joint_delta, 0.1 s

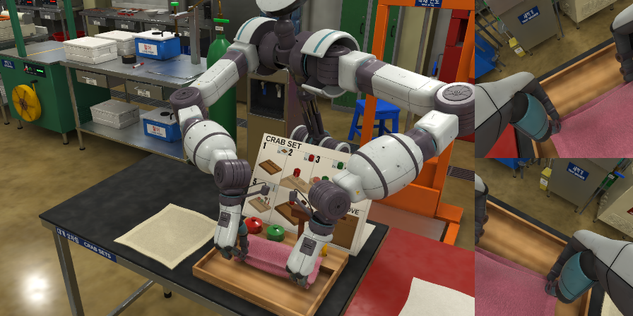R joints 95 -13 -92 65 -118 72 -115, 630 408 870, -37 -1 -93, 88 31 -35, 0, tips 22 37 153, 27 57 153, 9 56 79. L joints 105 88 -106 102 77 -52 42, 556 584 872, -28 -22 -93, -88 -32 34, 0, tips 21 -45 152, 25 -65 154, 9 -55 79. Torso joints 492. Base. Camera 1249 1217 1695, -54 -71 -45, -80 61 -1

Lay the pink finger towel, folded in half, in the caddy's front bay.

R497477501437506479463500t501514496i501490496m500500500 L490471504458512512486500t501489497i501511496m500501500 B500500500
